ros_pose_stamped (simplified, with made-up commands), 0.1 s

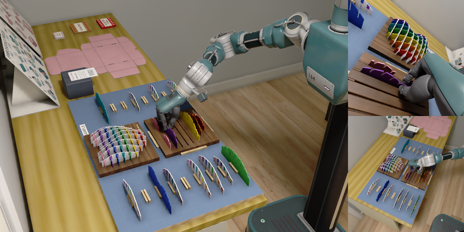R 561 -195 60, 9 0 -100, 99 -9 9, 0, tips 15 36 125, 17 51 125, 7 45 62, -10 42 56, -22 42 51. Camera 956 888 947, -29 -75 -59, -93 37 -1
pose: {position: {x: 0.5613, y: -0.1949, z: 0.0599}, orientation: {x: 0.737, y: 0.674, z: 0.034, w: 0.033}}
gripper: {position: 0.0000}
thumb: {thumb_x: 0.0146, thumb_y: 0.0365, thumb_z: 0.1246}
index: {index_x: 0.0168, index_y: 0.0508, index_z: 0.1254}
middle: {middle_x: 0.0065, middle_y: 0.0448, middle_z: 0.0625}
ring: {ring_x: -0.0105, ring_y: 0.0421, ring_z: 0.0562}
little: {little_x: -0.0220, little_y: 0.0417, little_z: 0.0512}

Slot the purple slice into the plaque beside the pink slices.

pose: {position: {x: 0.5611, y: -0.1950, z: 0.0595}, orientation: {x: 0.738, y: 0.674, z: 0.034, w: 0.033}}
gripper: {position: 0.0009}
thumb: {thumb_x: 0.0146, thumb_y: 0.0335, thumb_z: 0.1246}
index: {index_x: 0.0152, index_y: 0.0600, index_z: 0.1259}
middle: {middle_x: 0.0065, middle_y: 0.0443, middle_z: 0.0639}
ring: {ring_x: -0.0106, ring_y: 0.0417, ring_z: 0.0571}
little: {little_x: -0.0212, little_y: 0.0408, little_z: 0.0519}
